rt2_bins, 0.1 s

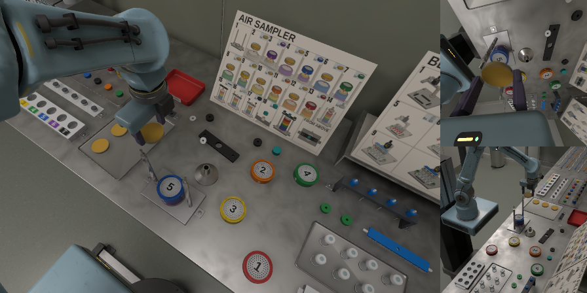R 486 151 240, 1 0 -100, 100 1 1, 54. Base. Camera 285 -125 664, 45 26 -86, 55 -83 4

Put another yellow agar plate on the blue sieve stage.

0 120 117 120 128 128 128 76 128 128 128
